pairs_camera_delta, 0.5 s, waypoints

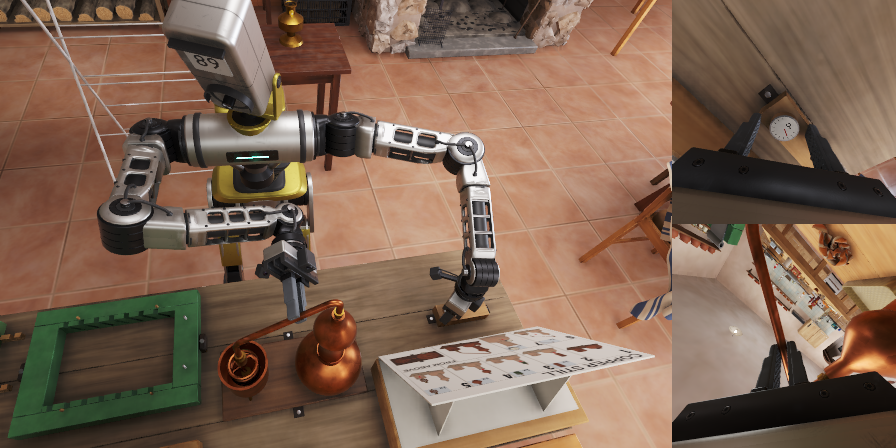R -68 155 666, 17 77 -61, 50 47 73, 11. L 305 227 1019, -8 58 81, 62 -61 49, 62. Base. Camera 988, 8 -57 -81

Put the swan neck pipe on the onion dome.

R: position x=+0 y=+4 z=+6 rotation rx=-0.2 ry=-0.1 rz=+0.0 grip=-11 | L: position x=+0 y=+0 z=+0 | base forward=+0 left=+0 turn_left=+0.0
